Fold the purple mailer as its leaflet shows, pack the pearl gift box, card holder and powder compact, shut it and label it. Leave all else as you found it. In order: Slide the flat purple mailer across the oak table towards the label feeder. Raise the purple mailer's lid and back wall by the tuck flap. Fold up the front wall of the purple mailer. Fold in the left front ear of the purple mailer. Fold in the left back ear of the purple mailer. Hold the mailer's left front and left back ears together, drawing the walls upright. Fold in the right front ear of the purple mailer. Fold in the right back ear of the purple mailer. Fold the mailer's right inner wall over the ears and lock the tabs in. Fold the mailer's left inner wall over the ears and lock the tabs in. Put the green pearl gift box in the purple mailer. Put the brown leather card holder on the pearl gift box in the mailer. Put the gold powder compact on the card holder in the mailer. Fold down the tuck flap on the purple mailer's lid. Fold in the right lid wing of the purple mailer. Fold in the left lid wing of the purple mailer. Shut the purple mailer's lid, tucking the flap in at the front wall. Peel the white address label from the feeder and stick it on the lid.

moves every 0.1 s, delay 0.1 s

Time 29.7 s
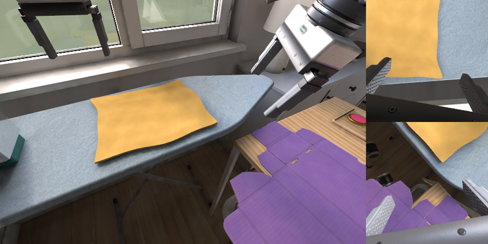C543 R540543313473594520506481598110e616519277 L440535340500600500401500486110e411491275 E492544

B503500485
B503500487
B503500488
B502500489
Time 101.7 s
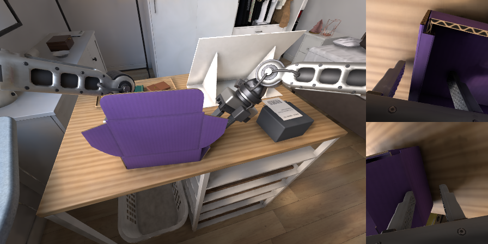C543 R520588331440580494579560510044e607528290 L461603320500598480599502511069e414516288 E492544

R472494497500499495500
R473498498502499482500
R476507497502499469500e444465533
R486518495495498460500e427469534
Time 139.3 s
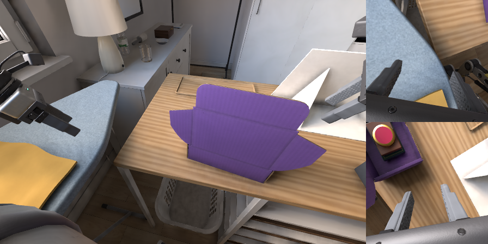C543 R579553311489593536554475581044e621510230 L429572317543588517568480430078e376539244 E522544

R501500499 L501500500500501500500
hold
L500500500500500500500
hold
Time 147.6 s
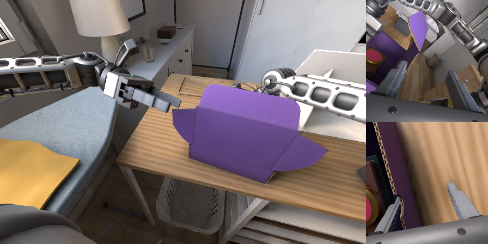C543 R549602341477597510537499593064e591534272 L494551310590521461471461412064e386530288 E522544

L489518486529506498500
L494529489522505498500
L503541494512503499500
L512546501
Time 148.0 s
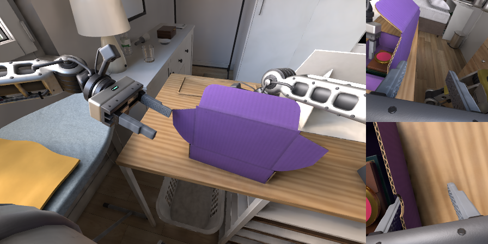C543 R549602341477597510537499593064e591534272 L490558304588533465464497407064e383531282 E522544

L517532514
Re501505500 L518512526e518498529
L523502527e521496529
L529500521e522498528
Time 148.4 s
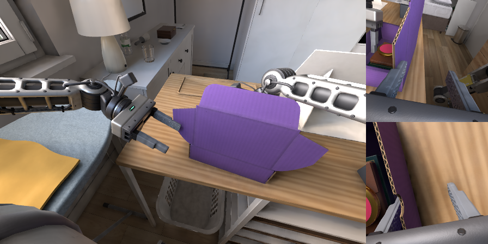C543 R549602341478597510537499593064e591534272 L497571310587534465463500407064e391531295 E522544

L534500511e523498527
L537499502500500500500
L534499491
L528500482
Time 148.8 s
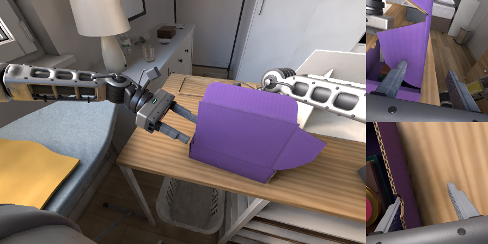C543 R549602341478597510537499593064e591534272 L511571313588534466464500407064e401530305 E522544

L516500485
L506500495
hold
hold
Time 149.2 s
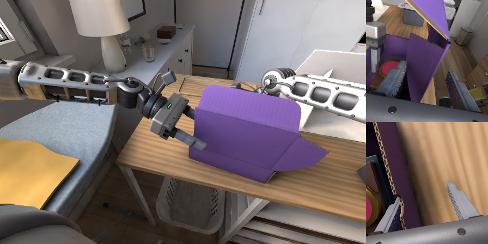C543 R549602341477597510537499593064e591534272 L517571308588534466464500407064e403530307 E522544

L501501502500500500460
L502501504500500500460
L502501503500500500460
L501501502500500500476
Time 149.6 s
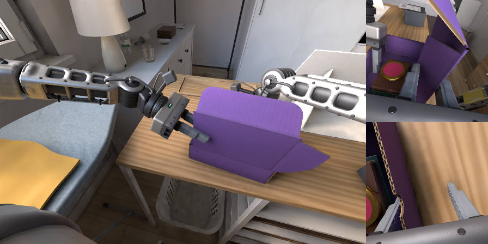C543 R549602341477597510537499593064e591534272 L517571309588534466464500407024e403531307 E522544

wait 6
L500502500
hold
hold
L500501501500500500500
hold
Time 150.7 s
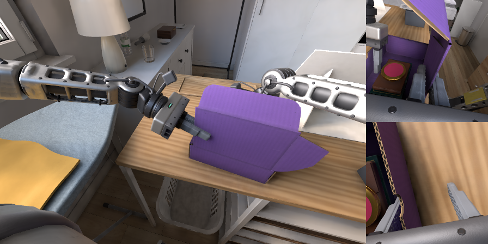C543 R549602341477597510537499593064e591534272 L517571309588534467465501406007e403531307 E522544

hold
hold
L500501502499500500540
L500502501499501500540
L500502501499501500540
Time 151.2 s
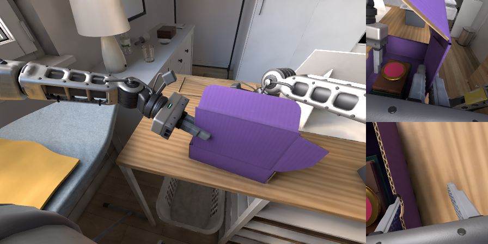C543 R549602341477597510537499593064e591534272 L517571309588534467465501406016e403531307 E522544

L501501501499501501518
hold
hold
L496501504
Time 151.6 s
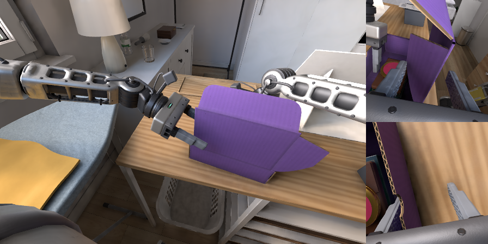C543 R549602341477597510537499593064e591534272 L517571309587535466464500407064e403531308 E522544

L485501511
L474501517
L469501520
R500507500 L476501526501500503500
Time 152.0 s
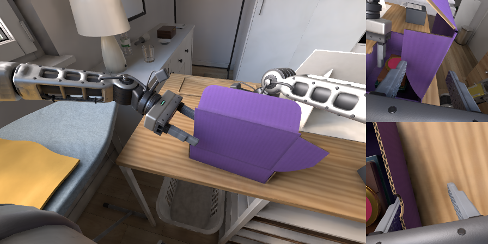C543 R549602341477597510537499593064e591534272 L509571314588535466464500407064e398531303 E522544

R500489500 L493502539505500513500
R501467499 L509502549508500521500e532477527
R503447499 L518502552510500525500e546469533
R509447493502500502500 L525504546511500526500e557464532
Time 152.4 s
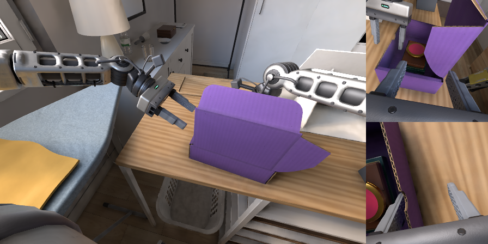C543 R549592340478597511537498593064e593527270 L507572331578555469464500407064e409523311 E522544

R521460481503499508500 L536506533511499526500e565464527
R534474471504499514500 L546508518511499526500
R540484465505500516500 L551509507511499525500
R541490463505500517500 L552510502511499523500
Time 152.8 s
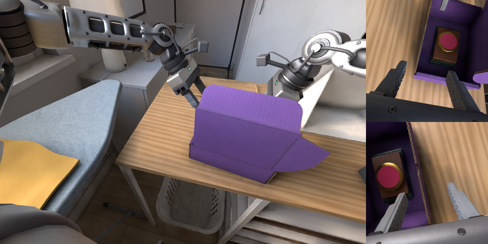C543 R560576331465592516537498593064e611524254 L523574343551584480464500407064e439509320 E522544

R541492462505499517500 L552510500511499522500
R541492462505499516500 L544508499509499519500
R540492461505499516500 L525504499505499510500
R531493457506499518500 L507502500502500503500
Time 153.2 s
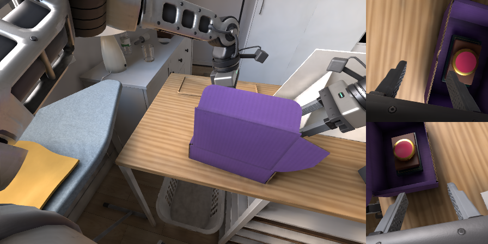C543 R577572315444580523537499593064e624531228 L543577343524597492464502407064e467505317 E522544

R514495451506499519500e511509440
R498497446507500520500e506503436
R486498445507500520500
R480500444507499519500
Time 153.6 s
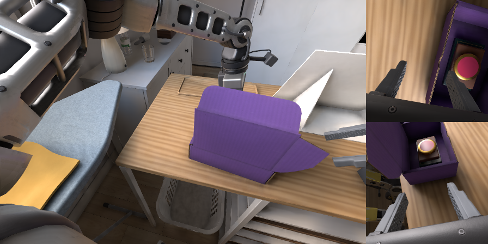C543 R582570296426561529537499593064e627534208 L543578343523597493464502407064e468505317 E522544

R479499445507499519500
R482499453506500516500
R490500475503500509500
hold
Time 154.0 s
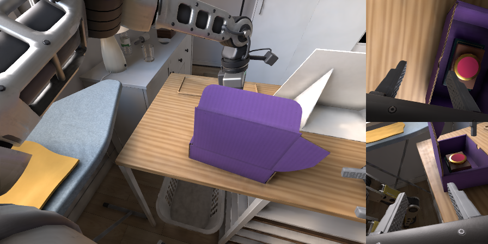C543 R574569272413535535537499593064e623531183 L543577343523597493464502407064e467505317 E522544

hold
hold
hold
R500500500
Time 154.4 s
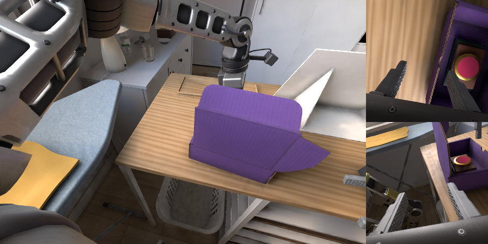C543 R574570271412534535537500593064e623531183 L543577343523597493464502407064e467505317 E522544

L500499499
L500499498
hold
hold
R484502504 L500526499e504510503
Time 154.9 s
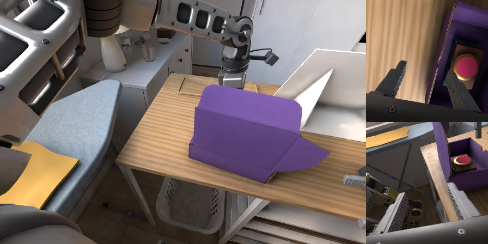C543 R574569271412534534537500593064e623531183 L543577343523597493464502407064e467505317 E522544

R468503507 L500551499e507523506
R462503509 L500555499e506528506
R466502511 L499543499e502528506
R484501519 L500533499
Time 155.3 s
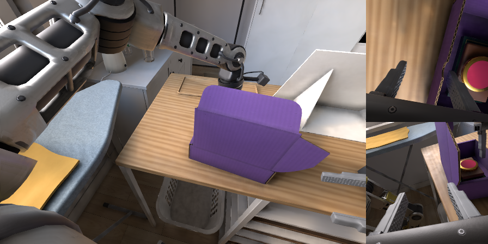C543 R561571275412534534536500593064e625534189 L543596342523597493464502407064e470516319 E522544

R501500529 L500525500
R503500535 L500514500
R496501536 L500513500
R485500534
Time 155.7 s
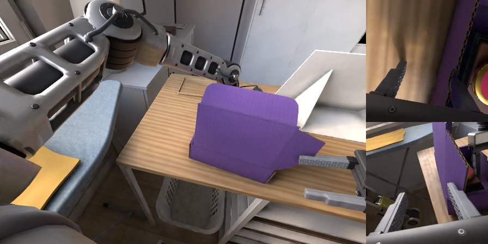C543 R559571287412534534536500593064e627538203 L543602343523597493464502407064e470520321 E522544

R475499528
R467499517
R466500507
R478500501
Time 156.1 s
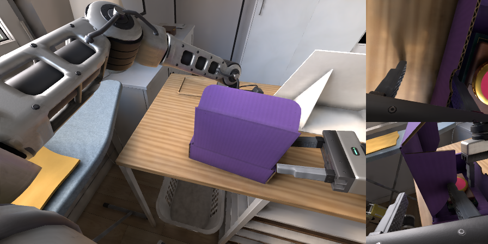C543 R550571296413534535537500593064e627540212 L543602343523597492464501407065e470520320 E522544

hold
hold
R500500501
R500500501500500500460
R501501503500500500460e500496503
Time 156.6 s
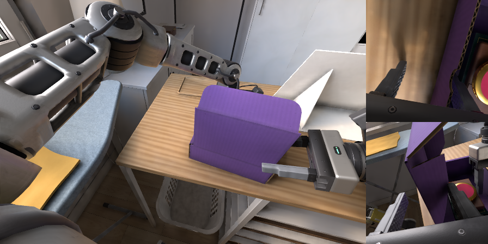C543 R544571296413534535537500593064e626541215 L543602343523597492464500407064e470520320 E522544

R501501504499500500460
R501501503499500500471
hold
R500501500
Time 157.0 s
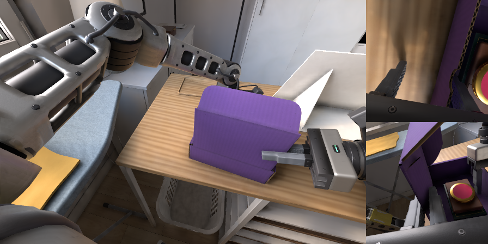C543 R545571298413534536538500593008e626540216 L543602343523597492464500407064e471520320 E522544

hold
hold
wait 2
R500501499500498500540
R500501499500498500540
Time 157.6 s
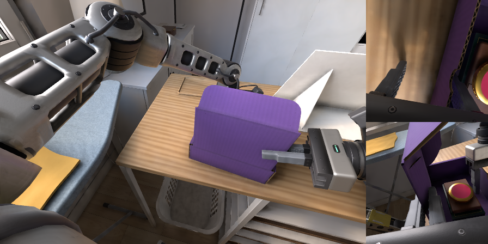C543 R545571297413534536538499592022e627540215 L543602343523597492464500407064e471520320 E522544

R501500501499498501540
R501500502499499501516
hold
hold
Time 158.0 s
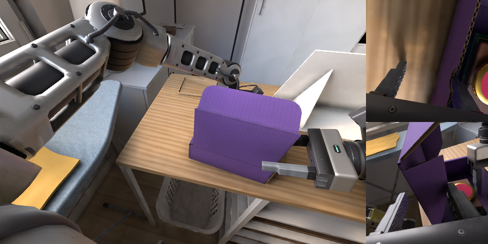C543 R545571297413534535537500593064e626540215 L543602343523597492464501407064e471520320 E522544

R507501500
R519501498
R530501495
R534501493
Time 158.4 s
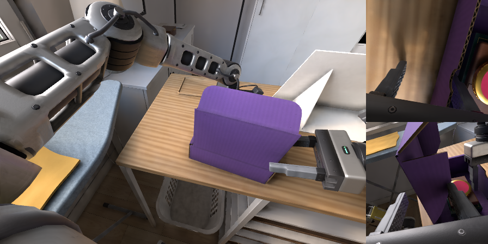C543 R552571296413534535537500593063e627540211 L543602343523597492464501407064e471520320 E522544

R536502490499500497500 L500502500
R539505487497500493500 L500484500
R524511480496500490500 L501461501
R493518472496499489500 L502443502
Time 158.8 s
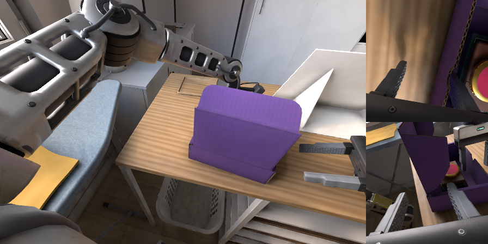C543 R566573289416543534537500593063e627536201 L543594342523597493464502407064e469515319 E522544

R479518476497499492500 L500439500
R487509489 L500440496500501502500
L499442489498501507500
L498444481496501513500e520472482
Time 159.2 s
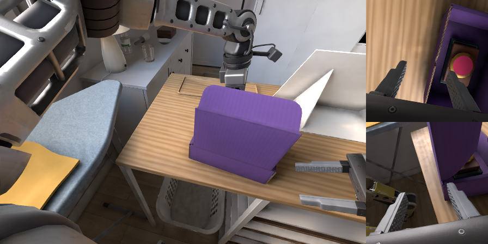C543 R560578283419549532537500593063e627536198 L543568341519598492464500407064e467502316 E522544

L497445475495501517500
L496445472495502518500
R500500500 L496458478496501514500
L498481489
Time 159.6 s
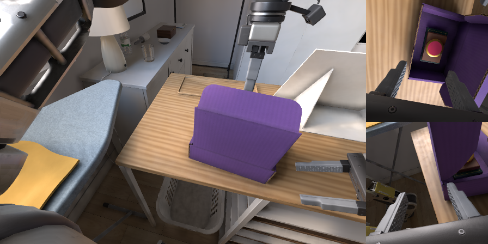C543 R560577283419549532536500593063e627536198 L541545330496599486464486408064e478493307 E522544

R500501500
hold
L500500500
R492509502499500496460 L502495490497501501486
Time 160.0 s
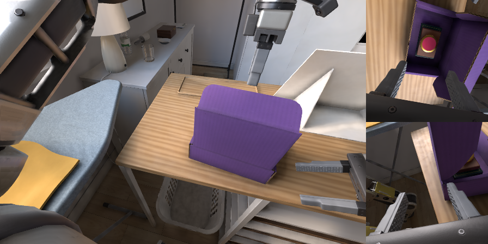C543 R560578283419549532537500593063e627536198 L541544329495599485464484408064e479493307 E522544

R479524507496501491460 L506486471492501503500
R471534511495501488460e501505537 L509481456489500505500
R471534513495500487477e499503545 L508483450489500505500
R480525514496500490500e498501538 L505491450491500503500
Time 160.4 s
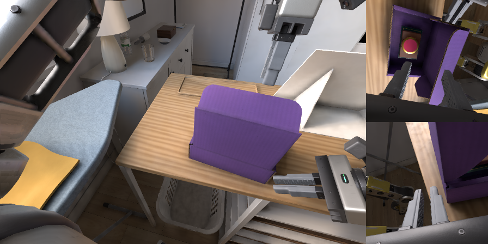C543 R550590287428564528537500593000e627538212 L544538313489595472465470411050e483491303 E522544

R494512515 L500502451495500502500
R502503512 L500512466e493492498
L504521493e502503502
L507525514e509513505
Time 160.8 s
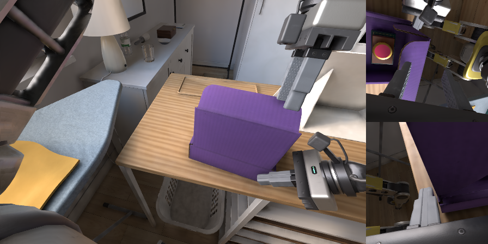C543 R548593292431567527537500593000e626538219 L545541299487594469465466413050e481488302 E522544

L509524522
L509523523
L509524522
L508525521
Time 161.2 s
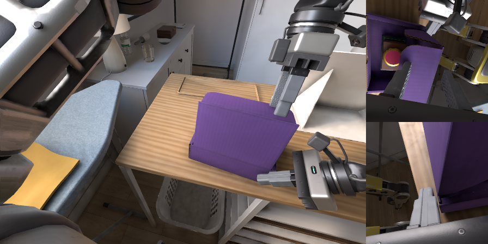C543 R548593292431567528537500593000e626538219 L549552309487594468465465413050e488498305 E522544

L508525520
L507527519
L507529517
L506530515
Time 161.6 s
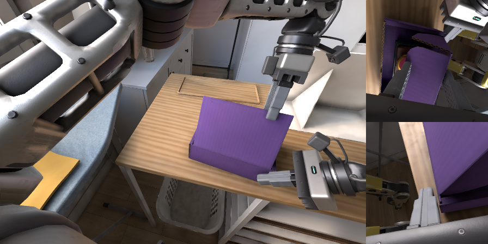C543 R548593292431567528537500593000e626538219 L552563317487594468465465413051e494508305 E522544

L505532512
L504533509
L503534506
L502527503
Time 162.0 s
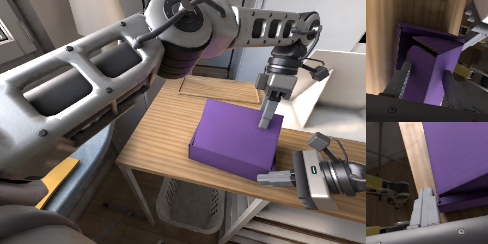C543 R548593292431567528537500593000e626538219 L554574321487594468465465413051e497516305 E522544

L501514500
hold
L500502499
hold
L500501500503500499505
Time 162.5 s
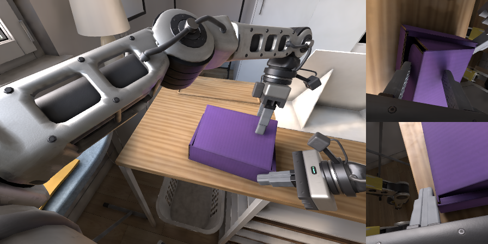C543 R548593291431567528537500593000e626538219 L554579322487594468465466413051e499520305 E522544

L500500502508500497500
L501501503514500494500
L501502504519500492500e475469510
L501504503521500492500e478472506
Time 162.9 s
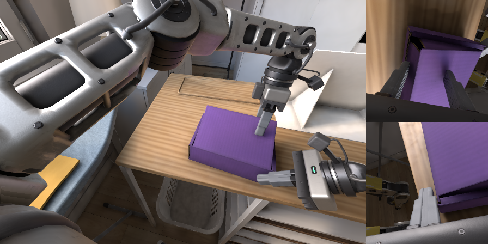C543 R548593292431567528537500593000e626538219 L555580323495599486464485408056e491510308 E522544

L501506503520500492500e484474500
L501508502516500493500
L501509501511500495500
L500510501506500498500
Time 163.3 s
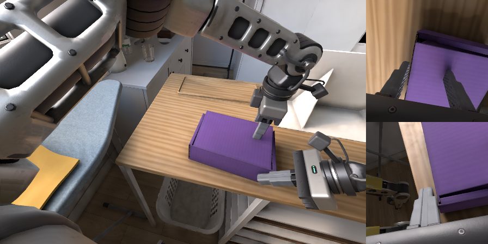C543 R548593292431567528537500593000e626538219 L555583324505599510464512408056e486502308 E522544

L500510500
L500508500501500500500
hold
R503494495 L500488500
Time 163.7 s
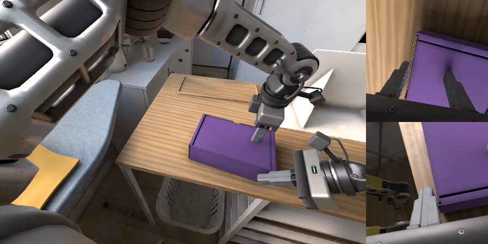C543 R548593292431567528537500593000e626538219 L555585324505599513464514408056e487502308 E522544

R509483485 L500461500
R517473481501500501500 L500452500
R526470484 L500473499
R533471490500500502500
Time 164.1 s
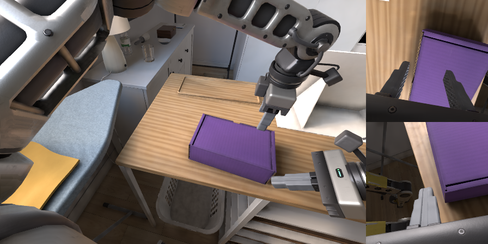C543 R554585286430566528538500593000e627536211 L555571324506599513463514408056e484496306 E522544

R535471492500499502500
R526477493501499502500 L500500500
R512489496
hold
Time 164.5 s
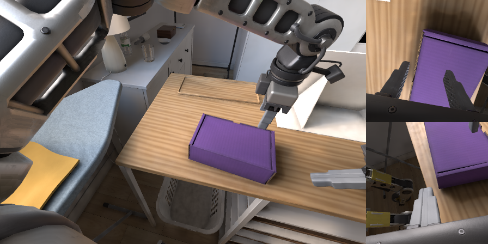C543 R566574282429564529537500593000e627532198 L555571324505599513463514408056e484496306 E522544

hold
hold
R505495496492506490500 L515508489490497489497
R510489492485512480500 L529514478481493478500
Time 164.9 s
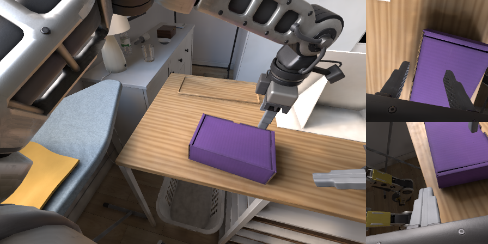C543 R567573281433569528540502592000e627531198 L557572322511599508466511407053e483497308 E522544

R511485492483514476500 L530511479478490473500
R513485491483515476500 L528503485477488473500
R513485490484515476500e500481527 L524496494478486474500e474527520
R513484489483515476500e498477533 L519491503479484474500e472527518
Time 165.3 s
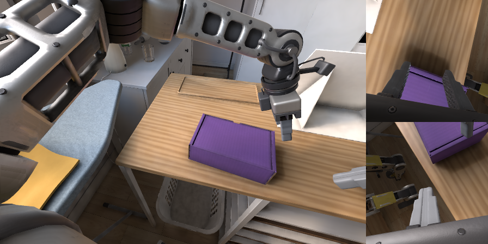C543 R573567277468593518560505579000e627525206 L570574316549585482483489402053e473509317 E522544

R513483488483515476500 L513487514479482475500
R512484488484514477500 L506486524480480476500
R507490492490508485500 L497485534481478477500
R502497497496503495500 L488486541482477478500
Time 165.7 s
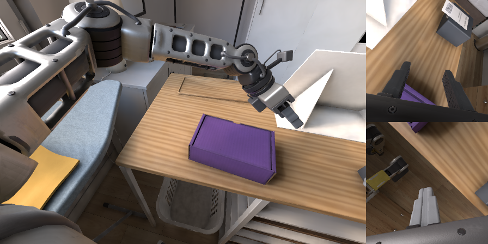C543 R577560273500600502575499566000e625517219 L572568325581555481503463407053e459523323 E522544

L480488548484477480500
L475491549487478482500
R500500500 L482495531492486489500
L493499511497495496500
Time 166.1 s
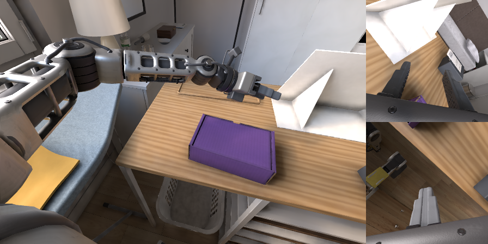C543 R578561273500600501575500566000e625517219 L564565344595531499518443420053e444536323 E522544

L501499500500499499500
hold
hold
B500500499
B500500492
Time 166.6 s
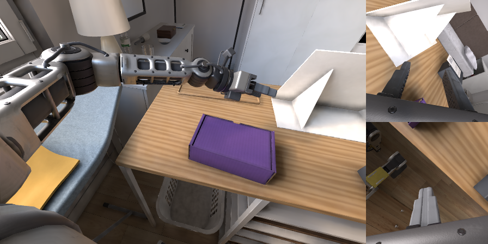C543 R578561273500600501575500566000e625517219 L564564344595530500518443420053e443536323 E522544

B500500478
B500500461
L502500499 B500500448
R501500499 B500500438
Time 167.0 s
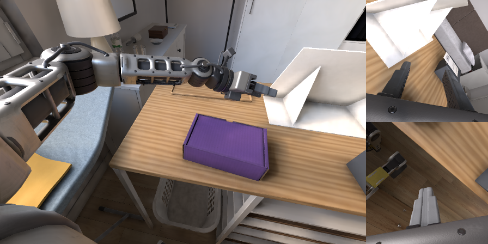C543 R578561273500600501575500566000e625517219 L564564344595530499518443420053e443536323 E522544

B500500432
B500500430
B500500433
L500500500 B500500439
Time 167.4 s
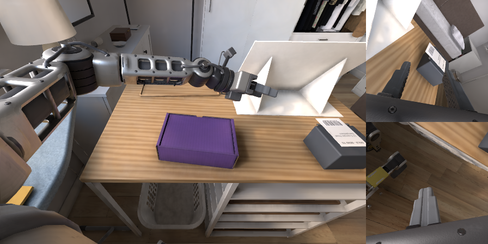C543 R578561273500600501575500566000e625517216 L564564344595531499518443420053e446536324 E522544

B500500448
B500500461
B500500477
R499500501 L498500501
